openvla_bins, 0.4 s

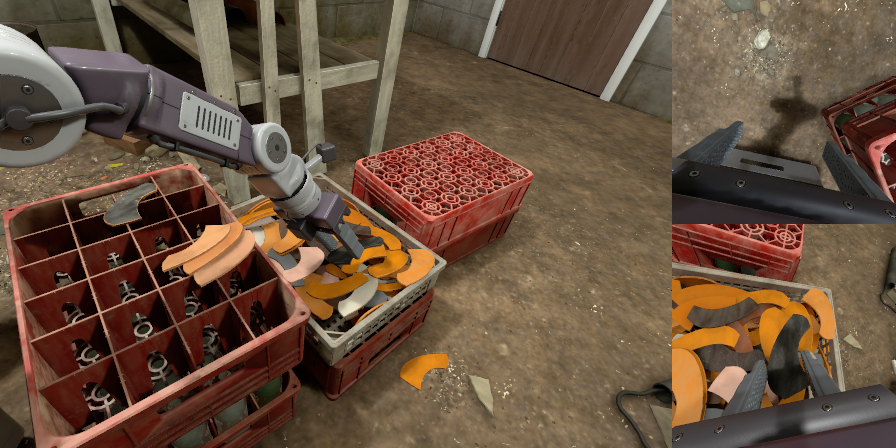R 14 43 672, 44 54 72, 78 16 -60, 48. L -628 -37 541, -9 76 65, 100 9 3, 110. Camera 705, 8 -76 -65

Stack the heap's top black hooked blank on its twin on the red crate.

128 73 82 139 130 98 104 128 128 128 128 128 128 255
